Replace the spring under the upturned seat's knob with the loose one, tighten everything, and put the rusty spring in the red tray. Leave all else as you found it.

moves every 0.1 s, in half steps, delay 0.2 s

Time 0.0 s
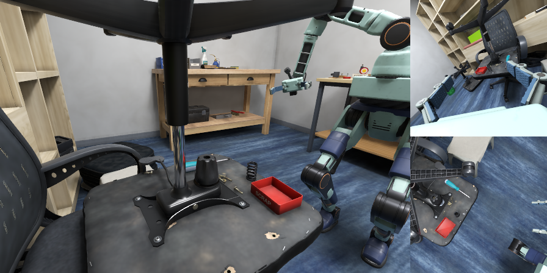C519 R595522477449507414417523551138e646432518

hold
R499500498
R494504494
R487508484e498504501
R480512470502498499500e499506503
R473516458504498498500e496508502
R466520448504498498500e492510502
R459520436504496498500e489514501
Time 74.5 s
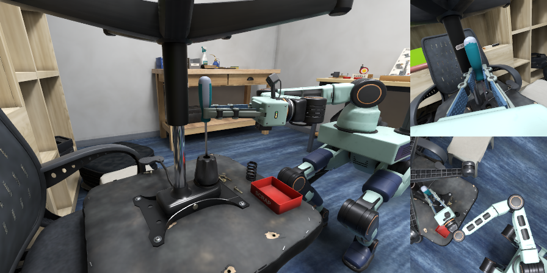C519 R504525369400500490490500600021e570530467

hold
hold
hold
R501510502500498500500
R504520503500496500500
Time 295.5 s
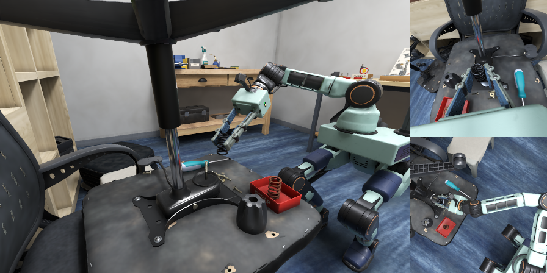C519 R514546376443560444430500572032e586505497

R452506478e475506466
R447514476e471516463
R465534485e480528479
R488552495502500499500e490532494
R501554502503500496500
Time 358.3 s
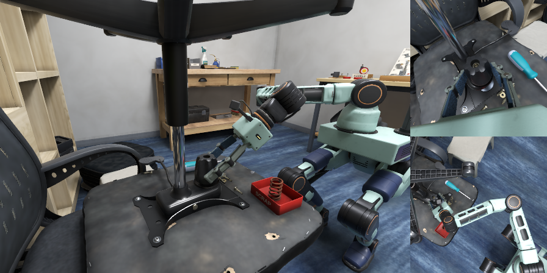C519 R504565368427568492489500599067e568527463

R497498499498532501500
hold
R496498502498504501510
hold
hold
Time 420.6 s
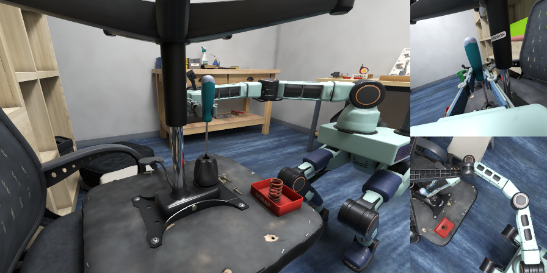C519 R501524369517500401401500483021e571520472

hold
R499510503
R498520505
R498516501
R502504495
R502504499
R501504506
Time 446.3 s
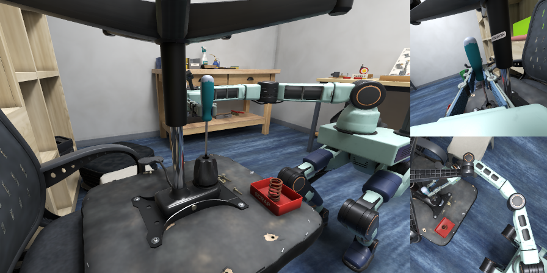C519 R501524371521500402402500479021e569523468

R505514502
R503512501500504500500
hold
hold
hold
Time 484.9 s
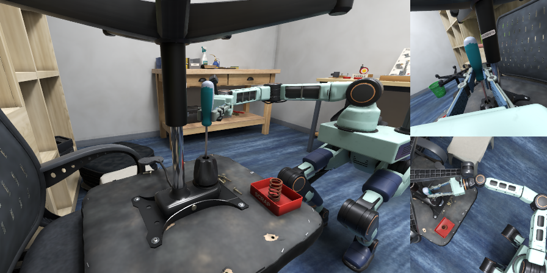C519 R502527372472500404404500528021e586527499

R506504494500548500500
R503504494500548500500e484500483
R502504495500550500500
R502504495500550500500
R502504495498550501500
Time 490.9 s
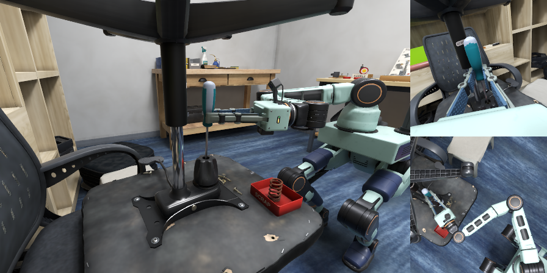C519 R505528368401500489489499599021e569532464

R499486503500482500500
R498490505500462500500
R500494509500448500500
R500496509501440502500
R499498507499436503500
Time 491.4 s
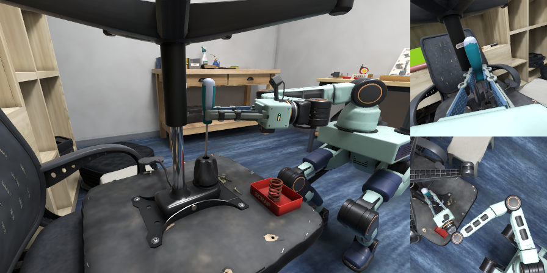C519 R505526368401500484484500599021e570531468

R499502507500434500500
R497500508500436500500
R496498509500436500500
R493498508502436499500
R492498506502434499500
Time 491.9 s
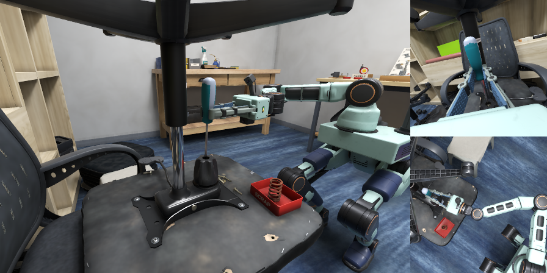C519 R504525370426498433433500574021e587528500

R491498505501436497500
R490498503502438499500
R492496502502440499500
R495496498500446500500
R496498497500456500500
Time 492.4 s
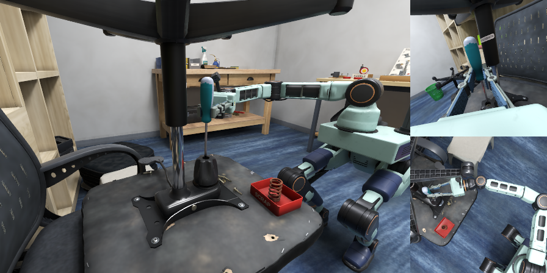C519 R502525372478500402402500522021e585524497

R498500496500476500500
hold
hold
hold
hold
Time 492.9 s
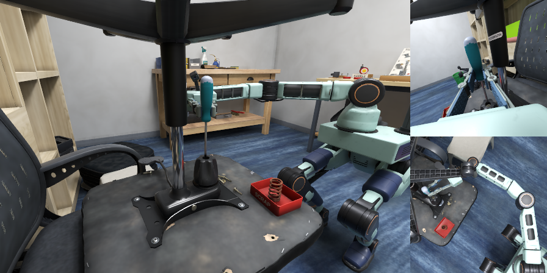C519 R501524372509500400400500491021e574522479

R501510502500510500500
R502520504500518500500e525518548
R503516501500514500500e518520534
R503506494e505504509
R502504499e501498502
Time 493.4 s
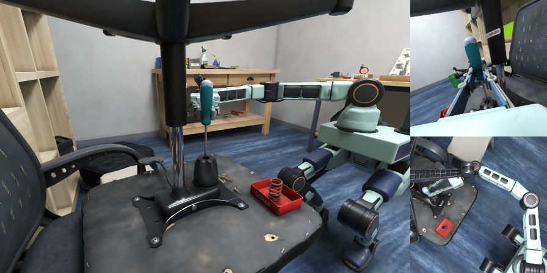C519 R501527372501499400400500499021e577524485

R502506504
R503504501
R502502495502502499500
R502502495502510499500
R503504501500522500500
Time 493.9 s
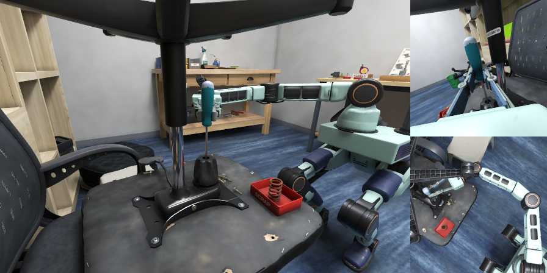C519 R502527372500500400400499500021e578525486

R504504503498536501500
R504506500500544500500
R506506499500548500500
R505506497500548500500
R505504497500550500500
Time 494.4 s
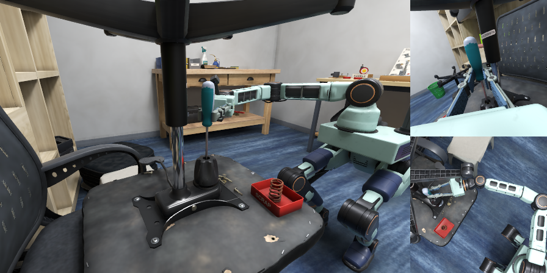C519 R503527371471500404404500529021e586526498

R504504495502550499500
R504504495500548500500e491510487
R504504495500548500500
R503504496499550498500
R502504495500550500500
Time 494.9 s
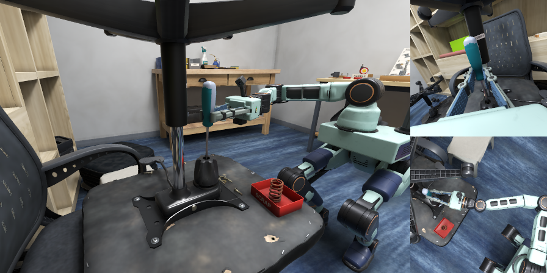C519 R504527370431499428428500569021e589528502

R502502495500550500500
R501502493500552500500
R501502493500552500500
R499502494499548498500
R499502494499542498500
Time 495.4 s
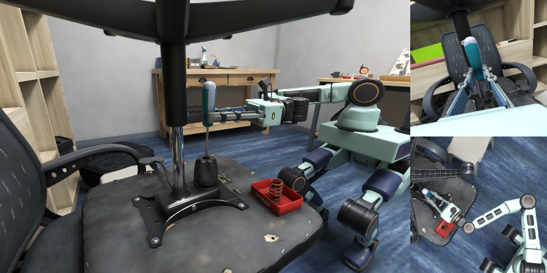C519 R505528369406499467467500594021e577533483

R502500495500536500500
R503494496500520500500
R499490498500504500500
R499486503500482500500
R500490504501462502500
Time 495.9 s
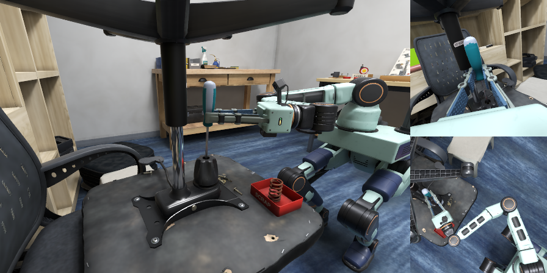C519 R506527368400499496496500600021e568534458

R500494509501448502500
R500498509499440503500
R498500510499436503500
R500502509500436500500
R497500508500436500500
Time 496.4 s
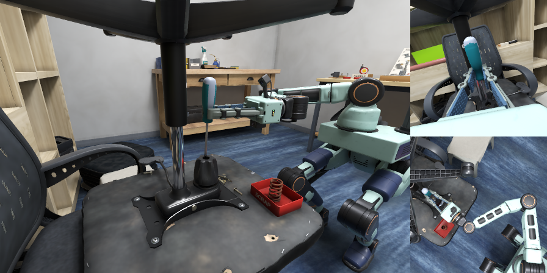C519 R505525369410498456456500590021e577532484

R496498509500434500500
R493500508502436499500
R490498507502434499500
R489498506502436499500
R490498503502438499500
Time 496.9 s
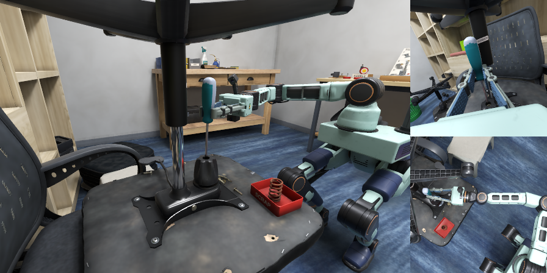C519 R504525371451498413413500549021e591528503

R493496499504438498500e437490416
R494496497504448498500
R495498496502458499500
R498498496500476500500
R501500497
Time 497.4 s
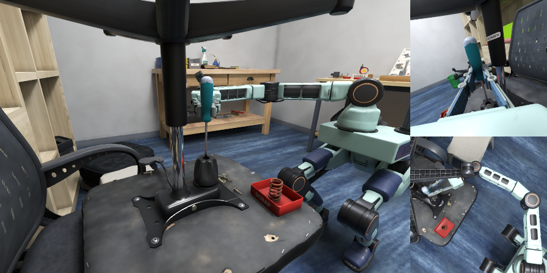C519 R501524372504500400400500496021e577524486

hold
hold
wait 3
R502500499
hold
hold
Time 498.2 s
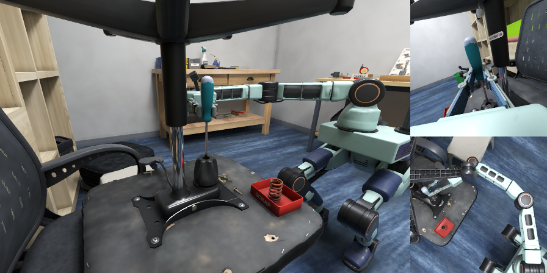C519 R501524371511500401401500489021e573523478

R500502500500502500500
R499510503500506500500
R498518505500510500500
R500514500500508500500
R502506495
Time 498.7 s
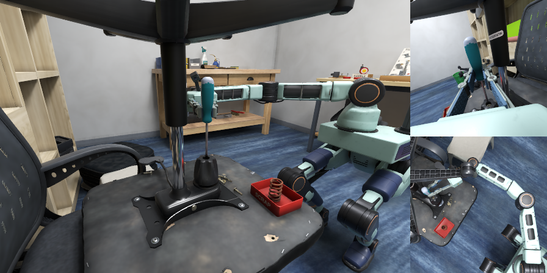C519 R501525371509500400400500491021e574524480

R502504499
R501500506
R504500503
R503500496500502500500
R503502496502510499500
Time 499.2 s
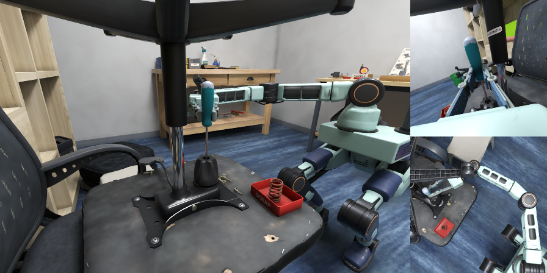C519 R501527372505500400400500495021e576525483

R502504499502522499500
R503504501500536500500
R505506502500544500500
R507506501500548500500
R508506498500550500500
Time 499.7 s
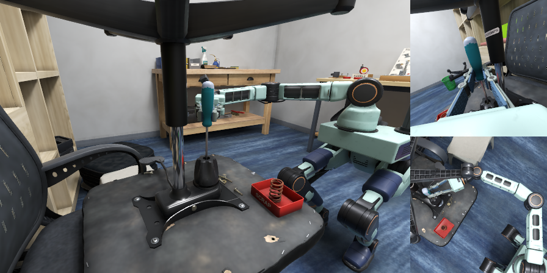C519 R502527371489500401401500511021e581525492

R507506496500548500500
R505504497500548500500
R505504497499548498500
R504504495499550498500e482502478
R503504494502550499500
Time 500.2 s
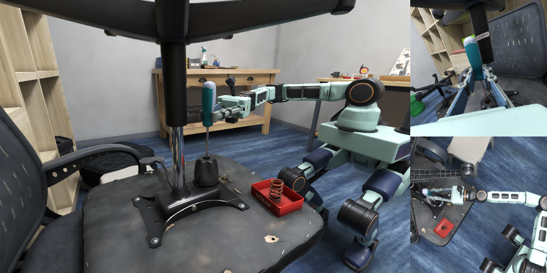C519 R504527370445499416416499555021e590527503

R503504494502548499500
R502504495500550500500
R502502495500550500500
R502502495500550500500
R502502495499548498500
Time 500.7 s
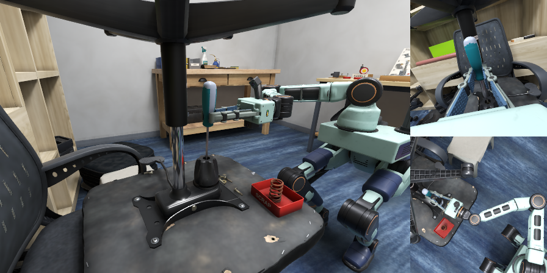C519 R505528369414499449449500586021e581529492

R501502493499544498500
R502500495500534500500
R501496497500520500500
R500490500499504498500
R499486503499482498500
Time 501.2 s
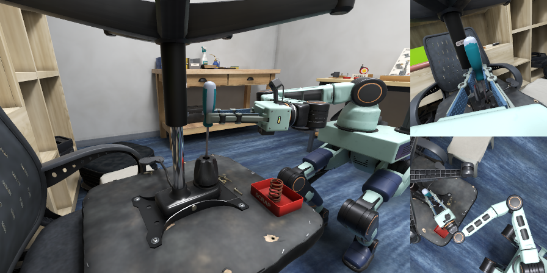C519 R506528368401499488488500599021e569532464

R497490504502462499500
R497494506503448501500
R498498505500440500500
R497500508500436500500
R497500508502436499500
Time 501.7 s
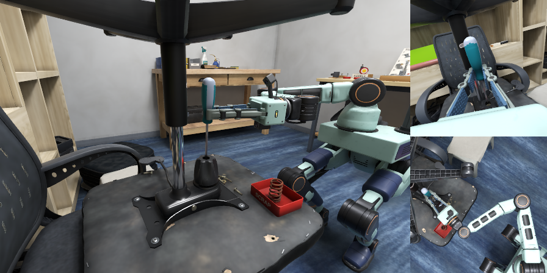C519 R505526368405500468468499595021e574530479

R497500506502436499500
R497498506500436500500
R495498507499434498500
R492498506500434500500
R491498505500438500500
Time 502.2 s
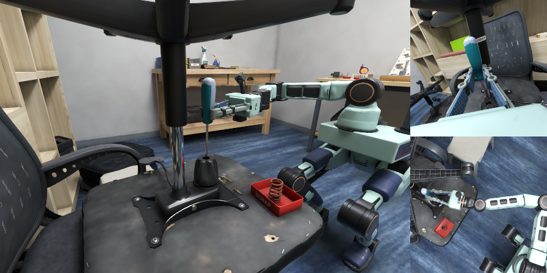C519 R504525370439500420420499561021e590525503

R493498504500440500500
R495496503500442500500
R494498501500448500500
R495498498500456500500e447506390
R499500498500476500500
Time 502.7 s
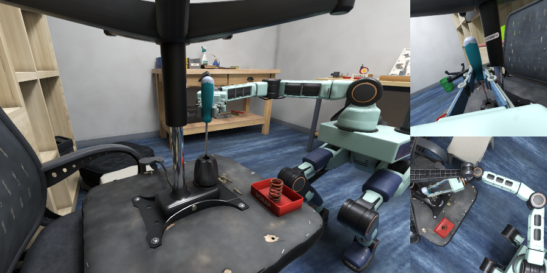C519 R502525371495500400400499505021e579521489

hold
R500498500499500498500
hold
hold
R499510503500508500500
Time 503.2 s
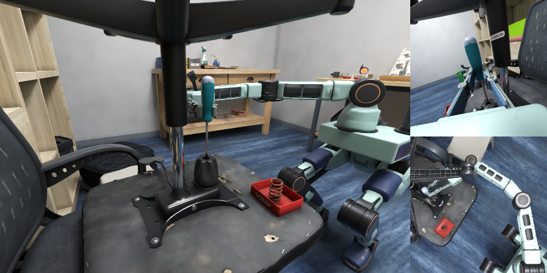C519 R501524372515500401401500485021e572521475

R499520503500516500500
R502516499
R503506494
R502504499
R503500505
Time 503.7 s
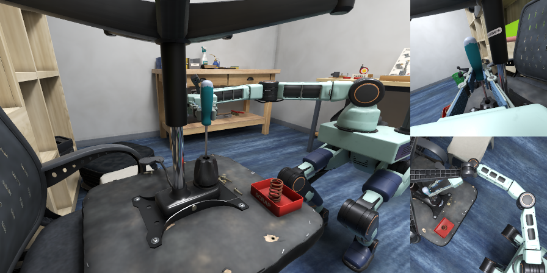C519 R501527372508499400400500492021e574523480

R502500504
R503500496502502499500
R503502496502512499500
R503504501500522500500
R504504503500534500500
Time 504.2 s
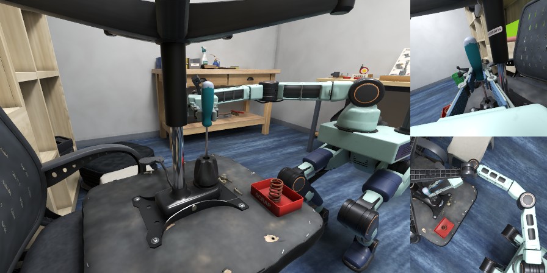C519 R501527371507500400400500493021e575523481

R504504500500544500500
R506506499500548500500
R506506499500550500500
R506506499500550500500
R505504497500548500500
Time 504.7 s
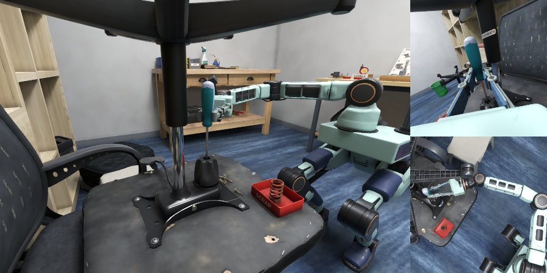C519 R503527371474500404404500526021e586524498

R504504495502548499500
R504504495502550499500e489522483
R504504495500550500500e475520470
R502504495500548500500
R502502495500550500500
